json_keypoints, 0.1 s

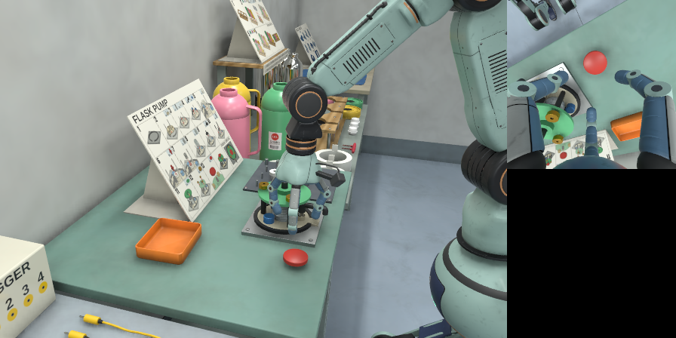R 357 137 106, 1 1 -100, 82 58 1, 76, tips 0 -46 146, 40 23 146, -40 23 147. Base. Camera 222 915 568, 26 -87 -41, -96 -29 1
{"arm": {"points": [355.9, 135.9, 226.3, 318.1, 108.9, 105.7, 396.4, 164.3, 106.9], "thumb": [0.0, -45.7, 146.3], "index": [40.0, 23.0, 146.4], "middle": [-40.0, 23.0, 146.5]}, "base": [0.0, 0.0, 0.000]}

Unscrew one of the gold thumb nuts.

{"arm": {"points": [358.3, 130.5, 251.8, 319.8, 103.1, 131.4, 398.4, 158.5, 132.1], "thumb": [0.0, -45.3, 146.4], "index": [40.4, 22.6, 146.6], "middle": [-40.4, 22.5, 146.8]}, "base": [-0.1, -0.2, 0.000]}
